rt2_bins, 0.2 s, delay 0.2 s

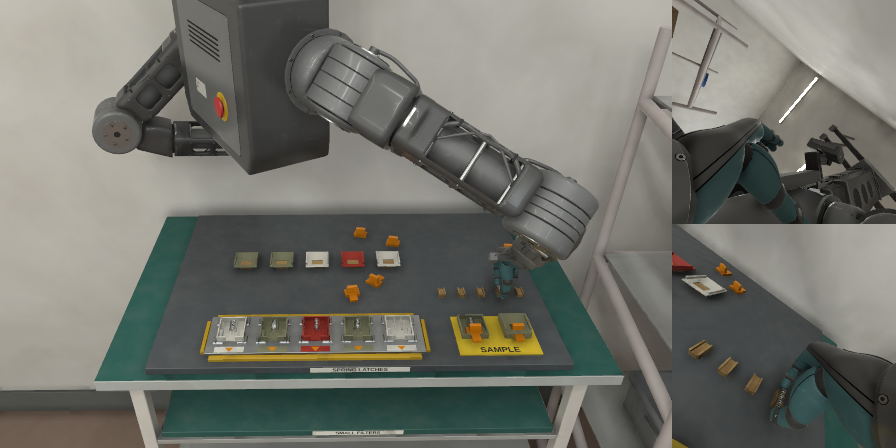R 476 -208 38, -1 0 -100, 49 87 0, 17, tips 15 25 125, 15 70 125, 7 43 74, -10 40 66. L 146 147 518, -40 -20 90, -79 57 -22, 96, tips 15 12 123, 21 -106 124, 4 -106 125, -13 -107 122. Base. Camera -370 -912 873, 42 73 -54, 87 -50 0

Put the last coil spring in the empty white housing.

0 128 128 130 128 128 128 219 128 128 128 128 128 128 128 128 127 128 128 127 128 128 128 128 128 128 0 128 128 128 128 128 128 128 128 128 128 128 128 128 128 128
